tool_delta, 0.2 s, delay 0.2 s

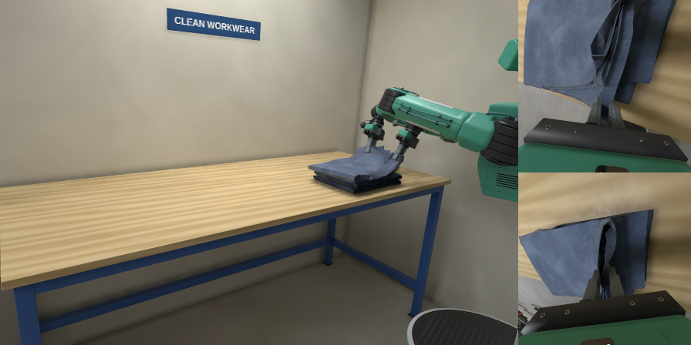R 554 321 1730, -24 91 -35, 76 40 52, 17. L 640 323 1603, -42 90 -10, 75 41 52, 12. Base. Camera 1248, 1 25 97, 100 -5 0

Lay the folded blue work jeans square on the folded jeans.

R504517515494500500493 L499517516491501498494 B500500500
